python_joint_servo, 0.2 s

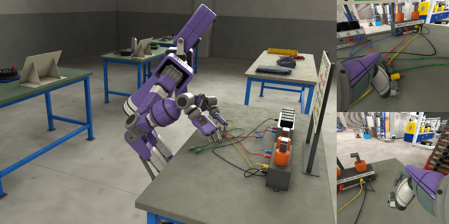R joints -9 35 67 134 54 -82 56, 313 -497 178, 43 26 -87, 51 -86 0, 10, tips 18 29 106, 18 65 108, 6 43 74, -10 40 66. L joints 28 23 -40 128 23 -67 37, 339 -45 -3, -17 -44 -88, -93 37 0, 12, tips 18 -28 106, 17 -65 107, 7 -44 74, -10 -40 66. Torso joints 413. Base. Camera 250 -1674 739, -12 93 -35, 99 14 3
right.servo_j([-0.157, 0.619, 1.176, 2.333, 0.947, -1.426, 0.984])
right.gripper.move(0.010)
right.move_thumb(0.018, 0.029, 0.106)
right.move_index(0.018, 0.065, 0.108)
right.move_middle(0.006, 0.043, 0.074)
right.move_ring(-0.010, 0.040, 0.066)
left.servo_j([0.487, 0.394, -0.694, 2.227, 0.393, -1.163, 0.639])
left.gripper.move(0.012)
left.move_thumb(0.018, -0.028, 0.106)
left.move_index(0.017, -0.065, 0.107)
left.move_middle(0.007, -0.044, 0.074)
left.move_ring(-0.010, -0.040, 0.066)
torso.move(0.413)
base.move(0.000, 0.000, 0.000)

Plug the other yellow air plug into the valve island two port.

right.move_ring(-0.010, 0.040, 0.065)
left.servo_j([0.488, 0.392, -0.696, 2.220, 0.394, -1.165, 0.639])
left.gripper.move(0.006)
left.move_thumb(0.018, -0.032, 0.107)
left.move_index(0.018, -0.061, 0.108)
left.move_ring(-0.010, -0.041, 0.066)
